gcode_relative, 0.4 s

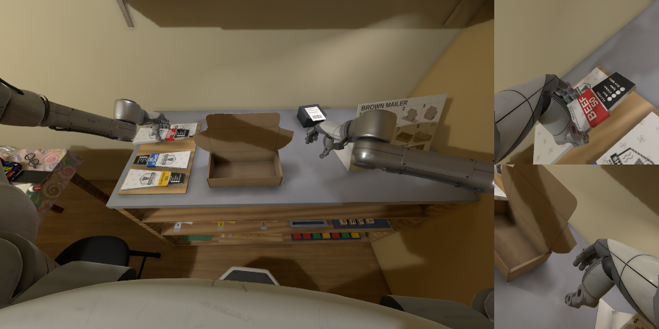R 599 -213 1006, 7 4 -100, 89 46 8, 60, tips 12 13 134, 25 89 135, 6 89 136, -12 89 131. L 720 466 911, 0 0 -100, -100 -4 0, 72, tips 11 -7 134, 25 -94 135, 7 -95 135, -12 -97 131. Base. Head 5 53. Camera 130 7 1493, 60 5 -80, 9 -100 0

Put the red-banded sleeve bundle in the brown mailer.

T1 G91 G1 X0.4 Y0.2 Z-0.2
T2 G91 G1 X0.4 Y-0.5 Z0.7 A0.0 B0.0 C0.0 S56.9
T2 M100 (thumb) -0.9 0.7 0.8
